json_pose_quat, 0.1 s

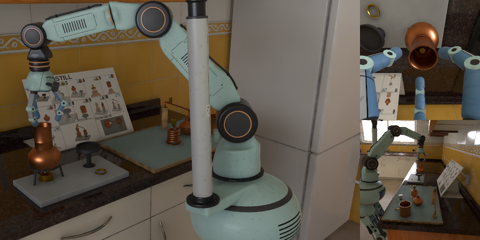R 428 390 224, -1 1 -100, 51 86 0, 66, tips 0 -41 146, 36 21 147, -35 20 146. Base. Camera -725 958 630, 67 -68 -31, -70 -71 3
{"arm": {"position": [0.428, 0.390, 0.224], "rotation": [0.007, -0.262, -0.965, -0.002], "gripper": 0.066, "thumb": [0.000, -0.041, 0.146], "index": [0.036, 0.021, 0.147], "middle": [-0.035, 0.020, 0.146]}, "base": [0.000, 0.000, 0.000]}

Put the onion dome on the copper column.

{"arm": {"position": [0.428, 0.356, 0.231], "gripper": 0.044, "thumb": [0.000, -0.029, 0.146], "index": [0.026, 0.015, 0.147], "middle": [-0.026, 0.015, 0.147]}}
